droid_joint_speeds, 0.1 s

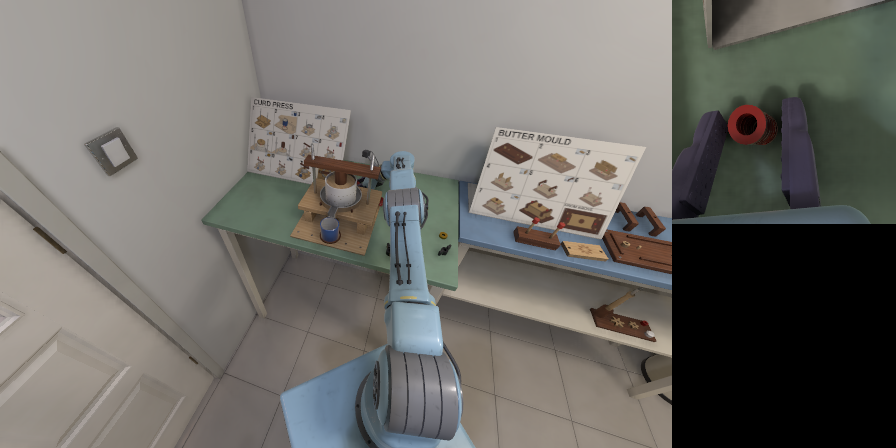R joints 29 83 -14 28 -84 -86 -77, 780 -274 24, 55 58 -59, 72 -69 0, 38. Torso joints 538. Base. Head -23 46. Camera 14 153 677, 64 -27 -72, -39 -92 0

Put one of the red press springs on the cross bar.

[0.00, -0.02, 0.00, 0.05, 0.00, 0.01, -0.04, 0.47, 0.000, 0.000, 0.000, 0.00, 0.00, 0.00]
